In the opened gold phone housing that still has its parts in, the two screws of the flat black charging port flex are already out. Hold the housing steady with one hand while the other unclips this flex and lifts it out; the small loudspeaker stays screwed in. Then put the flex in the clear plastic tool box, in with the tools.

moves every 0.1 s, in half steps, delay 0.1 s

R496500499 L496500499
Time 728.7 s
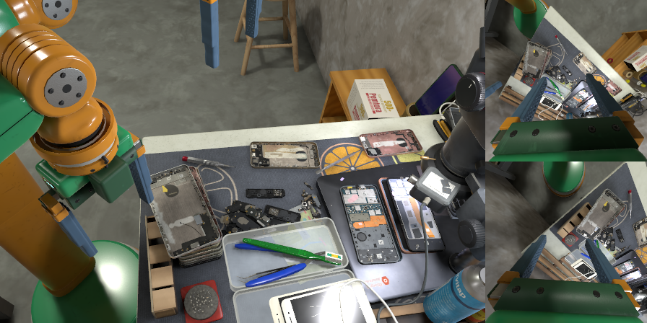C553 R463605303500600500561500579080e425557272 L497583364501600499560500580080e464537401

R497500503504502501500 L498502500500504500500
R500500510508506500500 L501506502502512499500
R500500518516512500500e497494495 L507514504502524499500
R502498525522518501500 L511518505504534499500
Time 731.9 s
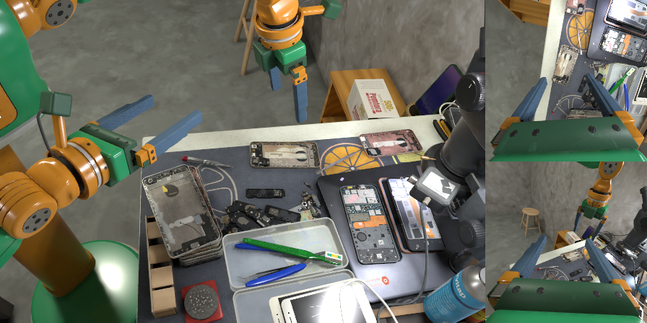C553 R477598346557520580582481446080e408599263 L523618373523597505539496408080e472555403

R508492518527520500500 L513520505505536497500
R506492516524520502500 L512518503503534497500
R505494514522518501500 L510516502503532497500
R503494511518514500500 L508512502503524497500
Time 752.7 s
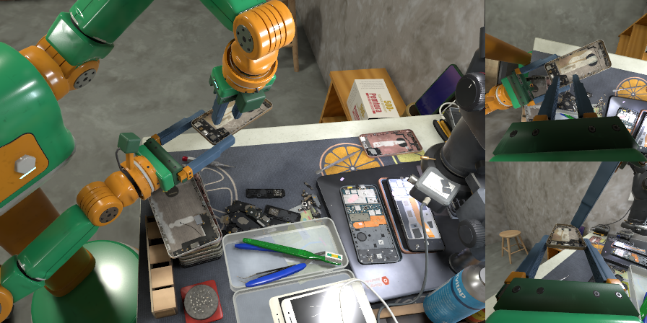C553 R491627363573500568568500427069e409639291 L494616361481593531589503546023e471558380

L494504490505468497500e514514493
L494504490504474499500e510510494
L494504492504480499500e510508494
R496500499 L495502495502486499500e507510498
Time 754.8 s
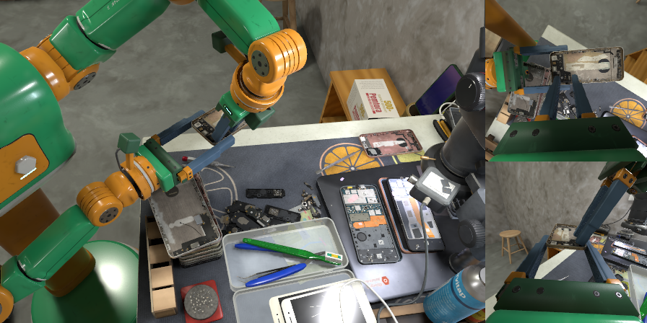C553 R491627363573500568568500427069e409639291 L494623359473592528572500570023e475563378

hold
hold
L498502500500500500497
hold
hold
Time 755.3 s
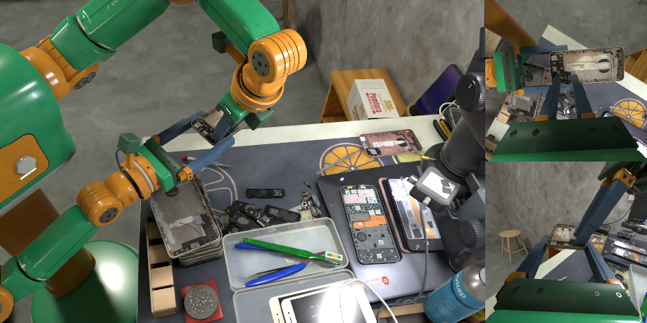C553 R491627363573500568568501427069e409639291 L494623359473592528571500570023e475563378

hold
hold
L498500501500500498497
L498500501500500498497
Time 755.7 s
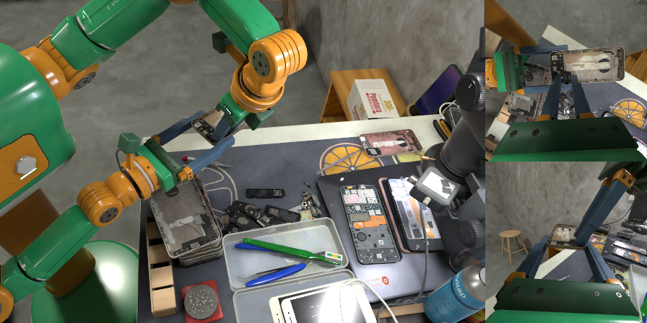C553 R491627363573500568568501427069e409639291 L494623359473592528571500570019e475563378

L498502501500500498497
L496502499500500500497
L498502500500500500497
L498500501500500500497
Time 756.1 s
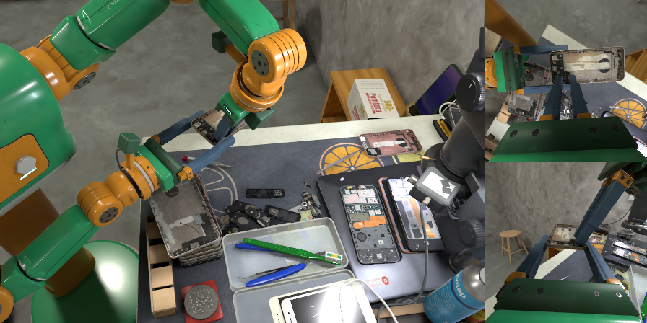C553 R491627363573500568568501427069e409639291 L494623359473592528571500570015e475563378

L498500501
L496500501500500498497
L496496501
L495492503
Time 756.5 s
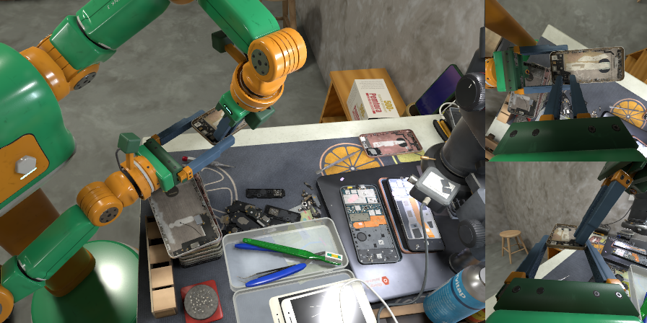C553 R491627363573500568568500427069e409639291 L494623359473592528571500570014e475563379

L493490504
L493488504
L493488504
L493488504
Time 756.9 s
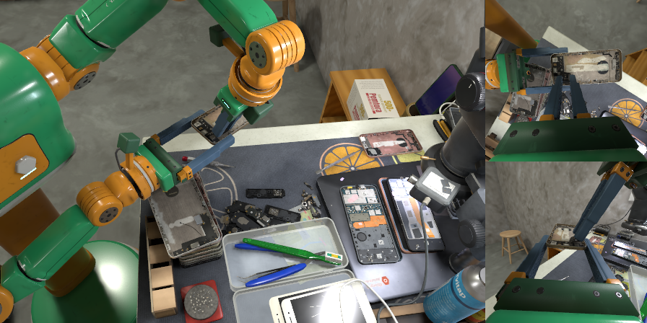C553 R491627363573500568568500427069e409639291 L493621359473592528571500570014e474562379

L495482503505500497500
L496476501508500494500
L496472501508500492500
L496470499508500492500
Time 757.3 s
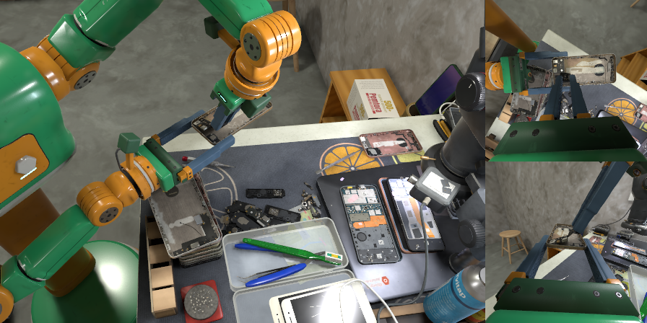C553 R491627363573500568568500427069e409639291 L493617360476592531571495570014e473560379

L499470498508500492500
L499472496506502493497
L501478496
L500486498502500499500
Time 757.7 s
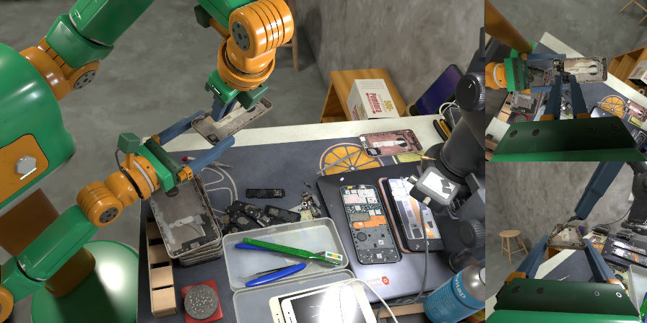C553 R491627363573500568568500427069e409639291 L493611359481592535571488569014e471557377

hold
hold
L496500499
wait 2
L499498496500508500500
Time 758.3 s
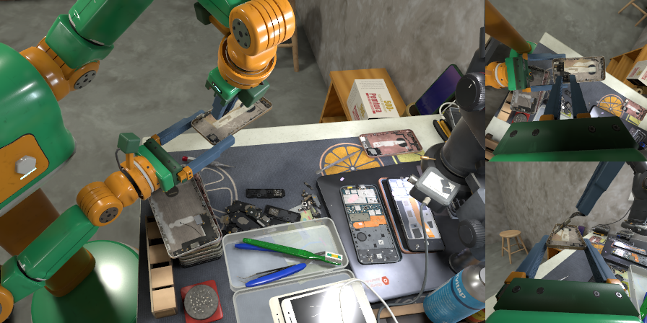C553 R491627363573500568568500427069e409639291 L493610359481591536571487569014e471557376

L503498488498516500500
L504498483498526500500e510506494
L506496477496534501500e510508492
L506496475496538501500
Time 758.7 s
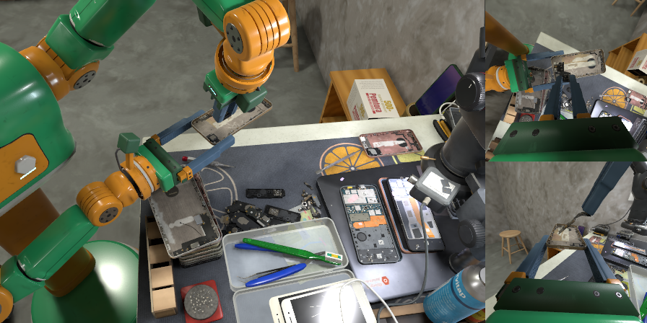C553 R491627363573500568568500427069e409639291 L494609357486592537580488559014e471557374

L506498475496538501500
L506498475496538499500
L507496473496538499500
L507496473496538501500e506506491
